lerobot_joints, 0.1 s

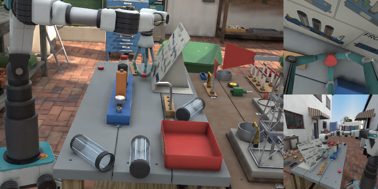R joints 92 36 -92 82 -92 86 -11, 603 -130 30, 0 0 -100, -55 -84 0, 26, tips 0 -19 199, 17 9 199, -17 10 199. Torso joints 282. Base. Camera -129 -1680 574, 40 85 -36, 91 -40 6
{"j1.pos": 92.3, "j2.pos": 36.4, "j3.pos": -92.0, "j4.pos": 82.2, "j5.pos": -92.4, "j6.pos": 85.9, "j7.pos": -10.8, "grip.pos": 15, "thumb_x.pos": 0.0, "thumb_y.pos": -19.1, "thumb_z.pos": 198.7, "index_x.pos": 16.6, "index_y.pos": 9.5, "index_z.pos": 199.0, "middle_x.pos": -17.0, "middle_y.pos": 10.1, "middle_z.pos": 198.9, "t1.pos": 281.7, "forward.pos": 0.0, "left.pos": 0.0, "turn_left.pos": 0.0}

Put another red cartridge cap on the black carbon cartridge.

{"j1.pos": 96.8, "j2.pos": 36.7, "j3.pos": -89.9, "j4.pos": 82.9, "j5.pos": -89.5, "j6.pos": 91.1, "j7.pos": -10.7, "grip.pos": 6, "thumb_x.pos": 0.0, "thumb_y.pos": -7.7, "thumb_z.pos": 195.2, "index_x.pos": 0.5, "index_y.pos": -0.6, "index_z.pos": 193.4, "middle_x.pos": -2.3, "middle_y.pos": 1.0, "middle_z.pos": 193.2, "t1.pos": 281.8, "forward.pos": 0.1, "left.pos": 0.1, "turn_left.pos": 0.0}
